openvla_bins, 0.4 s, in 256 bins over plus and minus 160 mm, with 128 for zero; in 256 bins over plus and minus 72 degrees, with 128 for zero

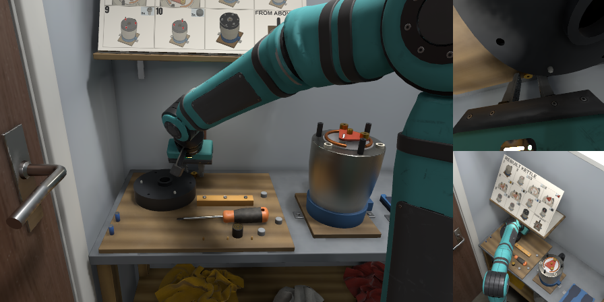R -92 58 907, 0 59 81, -100 -4 3, 32. Base. Camera 451, 3 -91 -41

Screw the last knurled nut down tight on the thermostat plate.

128 127 127 128 128 128 19 128 128 128
